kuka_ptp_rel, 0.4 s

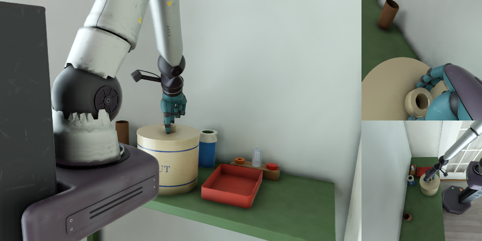R joints 5 26 22 118 43 4 -64, 497 165 192, 0 -1 -100, 83 56 0, 49, tips 14 14 125, 24 79 126, 6 79 125, -10 42 56, -22 42 51. Torso joints 800. Base. Camera -278 -438 445, 79 57 -23, 59 -81 3

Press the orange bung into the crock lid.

PTP_REL {A1 -5.61, A2 -4.41, A3 -8.19, A4 -2.39, A5 -2.81, A6 7.57, A7 4.28}
GRIP(55.3)
SET_thumb({thumb_x 0.6, thumb_y 2.4, thumb_z 0.0})
SET_index({index_x -0.1, index_y -1.6, index_z 0.5})
SET_middle({middle_x 0.1, middle_y -2.3, middle_z 0.0})
SET_ring({ring_x 0.0, ring_y -1.0, ring_z 4.0})
SET_little({little_x -0.2, little_y -1.3, little_z 5.8})
